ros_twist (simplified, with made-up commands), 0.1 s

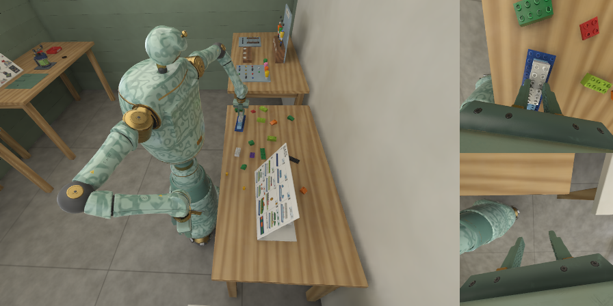R 282 -432 223, 0 0 -100, 48 -88 1, 50. L 214 543 65, 1 0 -100, 99 16 1, 24. Base. Camera 585 -711 1087, -24 62 -74, 95 32 -3

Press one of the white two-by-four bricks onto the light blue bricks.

right_twist: {linear: {x: 0.000, y: 0.000, z: 0.000}, angular: {x: 0.00, y: 0.00, z: 0.00}}
right_gripper: {position: 0.050}
left_twist: {linear: {x: -0.002, y: 0.005, z: -0.017}, angular: {x: 0.00, y: 0.00, z: 0.00}}
left_gripper: {position: 0.008}
cmd_vel: {linear: {x: 0.000, y: 0.000}, angular: {z: 0.00}}
